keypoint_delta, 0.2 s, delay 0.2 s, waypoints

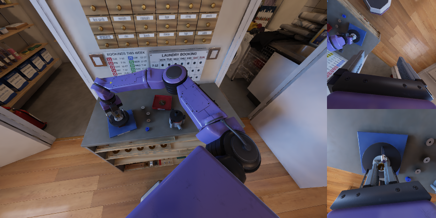R -279 531 395, 0 100 0, 80 0 60, 19. L -445 146 189, 0 100 0, -77 0 -64, 94. Base. Head -40 50. Camera 630, 0 77 64, 100 0 0

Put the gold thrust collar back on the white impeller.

R500496500515500512485500489 L500500500 B500500500 E500500
